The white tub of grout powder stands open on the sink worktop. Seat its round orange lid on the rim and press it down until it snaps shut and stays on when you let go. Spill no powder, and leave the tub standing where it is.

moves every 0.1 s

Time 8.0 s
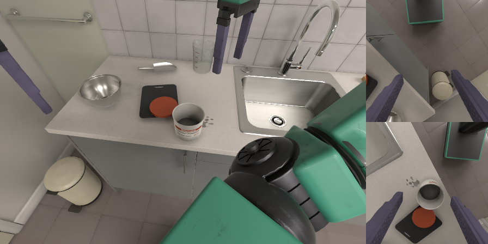C549 R527552338500600500433500426080e575512286 L439547286500600500433500426080e430503214

R500499498 L500499498
R500502498 L500502498
R500508499e500509501 L500509498e500509500
R500517499e500518501 L500517498e500518500
R500523498e500522500 L500523499e499523500
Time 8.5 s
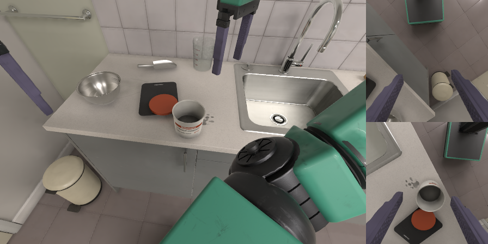C549 R527553338500600500433500426080e575511286 L439548286500600500433500426080e430502214

R500524498e501522500 L500525499e498522500
R500521498e501521500 L500522498e499521500
R500519498e500520500 L500519498e500520500
R500517498e499519500 L500516498e501520501
R500511498e498517501 L500511498e503518501
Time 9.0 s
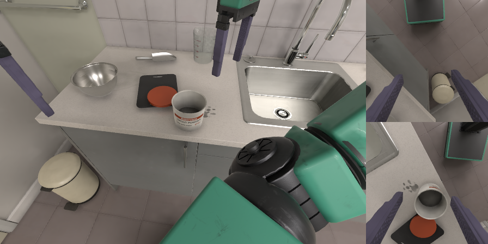C549 R527553338500600500433500426080e576511286 L438548286500600500433500426080e429502214

hold
hold
hold
hold
hold
R500500499 L506503507503499498500
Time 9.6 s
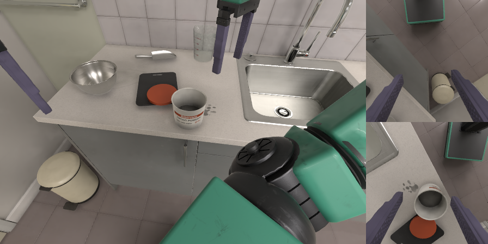C549 R527552338500600500433500426080e575512286 L438547286500600500433500426080e430503214

L512507517507497496500
L519511528511496494500
L526515538515495493500
L531521546518493491500e500504509
L533525550520492489487e501505509
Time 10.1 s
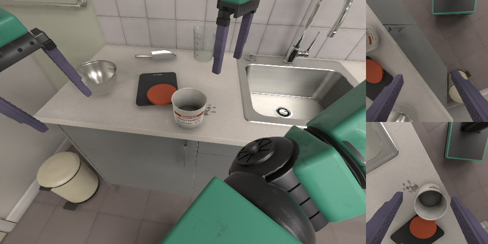C549 R527552338500600500433500426080e575512286 L450554304510597522441524423080e429505218

L533527550521492489500e500506510
L533529549522492489476e502506512
L532531549522492489500e508503515
L529530544521493489500
L519519526513496493500e504505512
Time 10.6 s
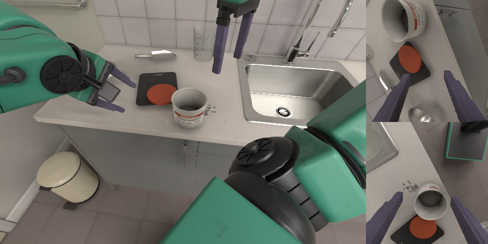C549 R527552338500600500433500426080e575512286 L467571331522579557460561431056e433507226

L507506507506499497500e487514505
L500500499e478520502
Le477525504
Le478528506
L501499499500500500500e480531507
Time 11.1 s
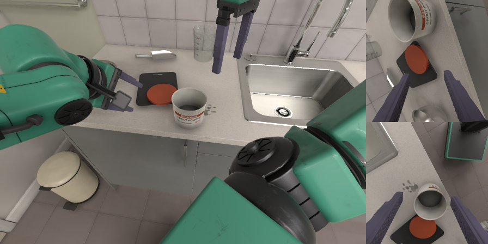C549 R527552338500600500433500426080e576512286 L468572333523575561463565434056e424518228

Le483533507
Le486534507
L504508509505498497488e491534510
L514524527513494493500e498536515
L522537538519493490477e504550521
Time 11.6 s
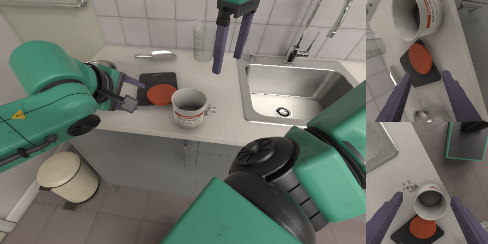C549 R527552338500600500433500426080e576512286 L471577339524569568469572438044e418537234

L526543539521493489500
L524542533520494489497e516587513
L518538524518495490500e525594502
L510531515515496493500e530582493
L505523507511496496500e528558490
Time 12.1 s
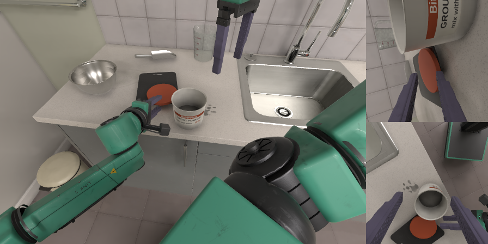C549 R527552338500600500433500426080e575512286 L480596354525542587488591460030e427577238

L502514503506498497500e520533493
hold
L501500500501500500500
hold
hold
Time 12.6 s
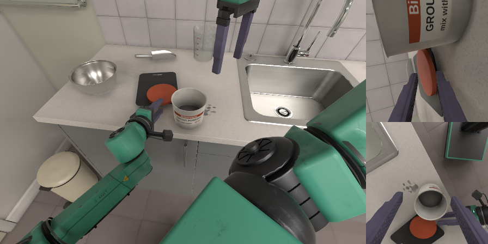C549 R526552338500600500433500426080e575512286 L481602356524534591491594467030e432586237

hold
hold
L501498497
hold
L500499497
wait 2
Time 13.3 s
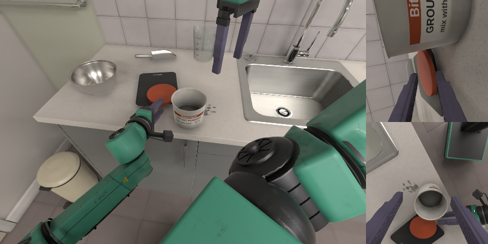C549 R526552338500600500433500426080e575512286 L481601356524534591491594467030e432586236

L500501503
L501504507
L503507512
L503508515
L503506515
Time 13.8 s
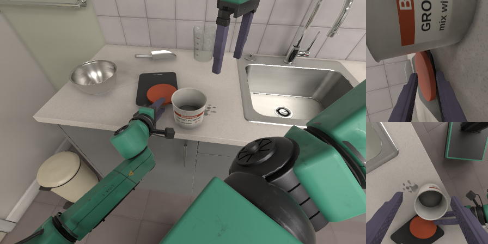C549 R526552338500600500433500426080e575512286 L482605361524534591491594467030e437586240

L503505512
L502503508
L501501504500500500495
L501499501
L500497500501500500488
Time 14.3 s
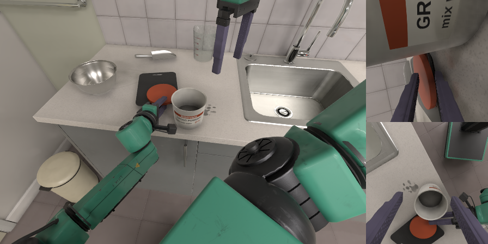C549 R526552338500600500433500426080e575512286 L483606366524535591491594467025e442585242

L500493499
L500488499500500500495
L500484500
L501483500500500500487
L501484500e496489505
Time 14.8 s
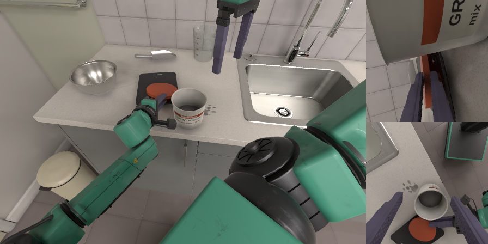C549 R526552338500600500433500426080e575512286 L483601366524534591491594467011e440583244

L501486500
L500489501
L501488501
L501482498501501499500
L502474494502503498500
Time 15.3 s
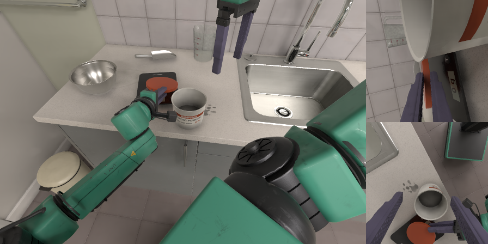C549 R526552338500600500433500426080e575512286 L484593367525534591492594467010e438578245

L506466486503506497500
L512461478504507497500e478484494
L519466470504508497500e479490491
L525474463503508496500
L528484460504508496500
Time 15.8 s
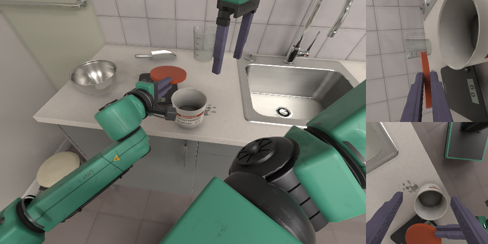C549 R527552338500600500433500426080e576512286 L491576355537527589494596474010e428574241

L529492459504508496500
L526498463503507497500e495516487
L522501469503506497500e497513489
L517502477502505498500e500511492
L511502485501503499500e501509494
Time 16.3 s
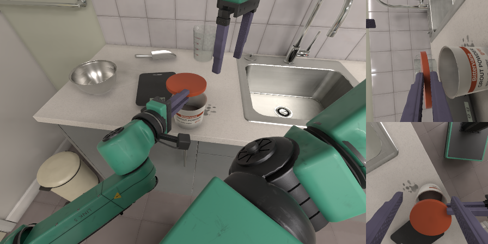C549 R526552338500600500433500426080e575512286 L503575339548520586496598480010e426582234

L505501492e501505497
L502500497e500501499
Le500500500
hold
L500500498
L500503499498501500500
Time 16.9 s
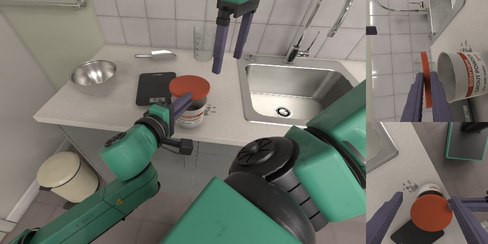C549 R526552338500600500433500426080e575512286 L505576336550519585496598480010e426584234

L500507500495502501500
L499508500493502502500
L499507499492501502500
L500507499495501501500
L501508498
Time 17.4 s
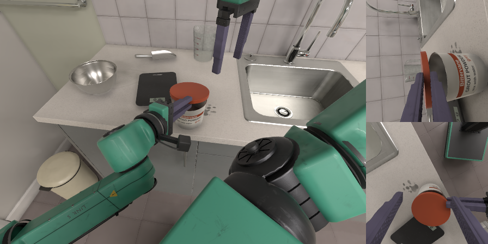C549 R526552338500600500433500426080e575512286 L505580337551529581494595470010e424577236

L500506497
L499503496500500500510
L500501497500500500506
L500500498
hold
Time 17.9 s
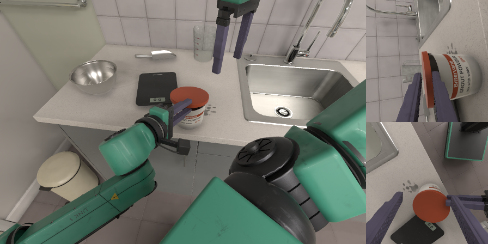C549 R526552338500600500433500426080e575512286 L505582336552529581494595469016e424579235

hold
L500499497
L499500495
L499503495e498501498
L500506497e500502498
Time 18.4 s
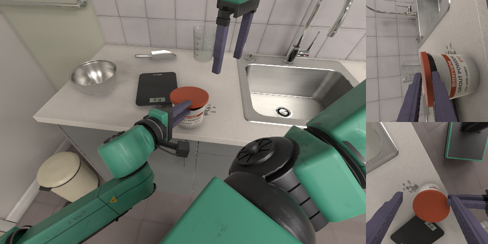C549 R526552338500600500433500426080e575512286 L505583335551529581494595470016e424579234

L500508498e502505498
L500509499e502506498
L500509499e502506498
L500506498e502504499
L500503498e501502499
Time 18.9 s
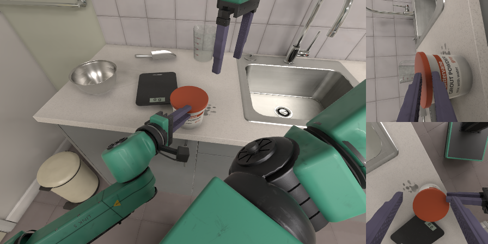C549 R526552338500600500433500426080e575512286 L504588335552529581494595470016e424582233

hold
hold
hold
hold
R499499499500500500484 L500498498
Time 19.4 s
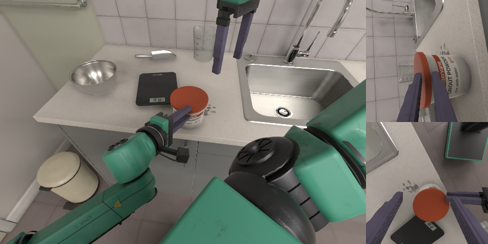C549 R526552338500600500433500426080e575512286 L505588335552529581494595470016e425582233

R493502503e498503510 L500498495
R484507507500500500463e496506520 L498498491500500500514
R474516513 L495496485
R467525517501500500474 L493493480500500500539
R465538517 L491489475
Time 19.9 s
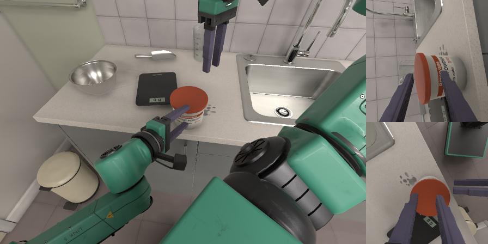C549 R516559344501600499433500426021e571513296 L503586329552529581494595469059e421583229

R468547515501500501479 L490487473500500500521
R477547511 L492487477e486493487
R487543507 L496489483e490493491
R494532503 L499494491e495495496
R498521500 L500497496e498498499
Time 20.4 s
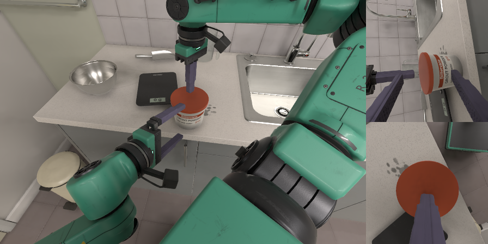C549 R506581350500600499433500426000e566517306 L499581319551529581494595469080e416580222

R499515498 L500499498e499500500
R500513498
R500512498e498500502
R500511499
R501515498
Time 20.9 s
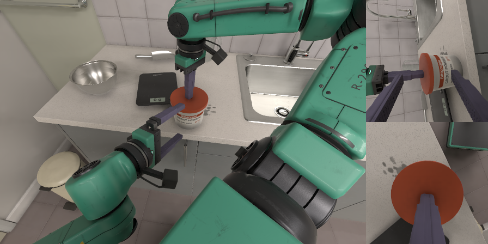C549 R505587351499600501433501426000e565518308 L499581320552529581494595470080e415580223

R501518498
R501521499
R501522499
hold
hold
hold
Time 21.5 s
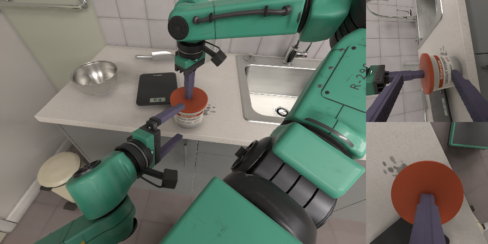C548 R505588352499600503433502426000e565518309 L499581320551529581494595470080e415581225

hold
L500501505
L499501507
L499502508
L499502507
hold
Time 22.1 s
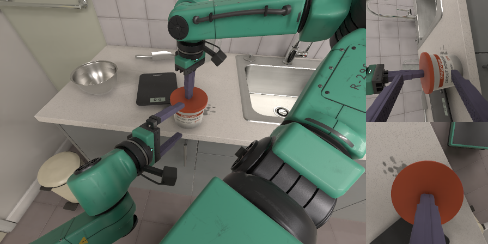C548 R505588352499600503433502426000e565518309 L499581321551529581494595470080e415580225

L500501505
hold
hold
R501509499
R501495499
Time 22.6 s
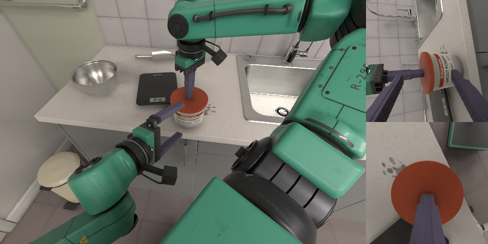C549 R505587351500600501433500426000e566518308 L499581321551529581494595470080e416580224

R501483499
R501473496500500500540
R503467489500500500540e500490491
R504466484500500500540
R504470482500500500540
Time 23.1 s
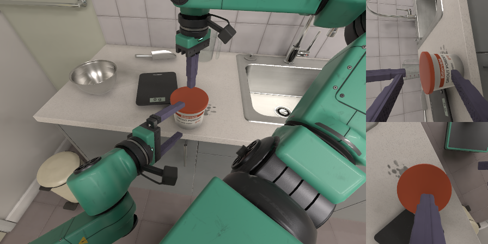C549 R506572346500600500433500426000e567515303 L499581321552529581494595470080e416580224

R505477481500500500540
R506484482500500500540
R505489484500500500540
R503494490499500499540
hold
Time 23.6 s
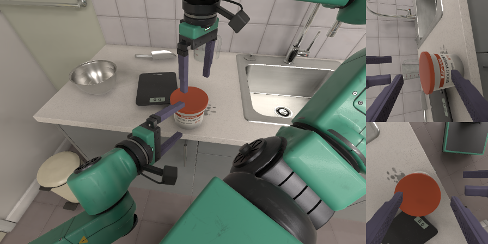C549 R509566339500600500433500426080e570513298 L499581321552529581494595469080e416580224

R499500499500500500500
hold
hold
R501499498
hold
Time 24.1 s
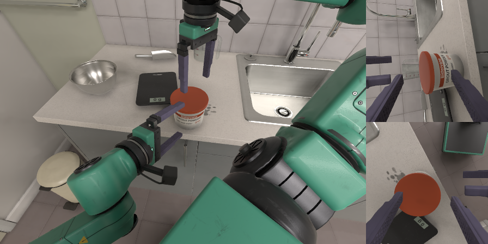C549 R509566339500600500433500426080e570513298 L499581321552529581494595469080e416580223

hold
hold
hold
hold
hold
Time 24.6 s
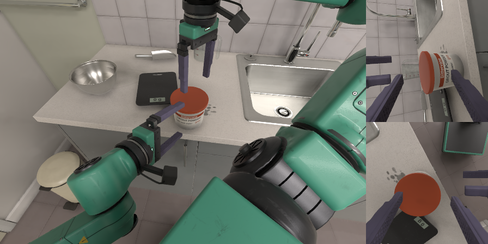C549 R509566339500600500433500426080e570513298 L499581321551529581494595469080e416580223

hold
hold
hold
hold
hold
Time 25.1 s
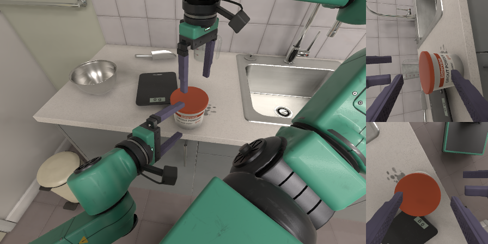C549 R509566339500600500433500426080e570513298 L499581321551529581494595469080e416580223

done
